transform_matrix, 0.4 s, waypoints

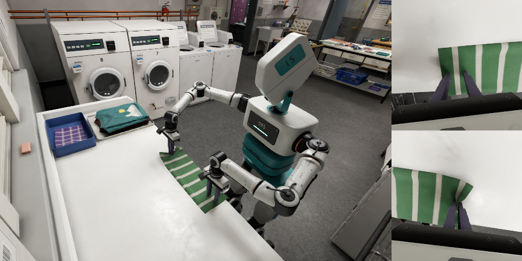R 498 -338 864, 1 3 -100, 14 -99 -3, 7. L 438 66 864, 0 0 -100, 23 -97 0, 40. Base. Camera 867 590 1731, -41 -71 -57, -88 46 6
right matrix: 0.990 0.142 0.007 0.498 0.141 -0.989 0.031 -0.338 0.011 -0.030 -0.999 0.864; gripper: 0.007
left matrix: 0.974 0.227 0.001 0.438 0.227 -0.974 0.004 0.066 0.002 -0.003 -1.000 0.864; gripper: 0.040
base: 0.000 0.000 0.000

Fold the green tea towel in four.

right matrix: 0.990 0.141 -0.004 0.488 0.141 -0.990 0.026 -0.340 0.000 -0.026 -1.000 0.858; gripper: 0.006
left matrix: 0.974 0.227 -0.006 0.429 0.227 -0.974 0.001 0.064 -0.006 -0.002 -1.000 0.859
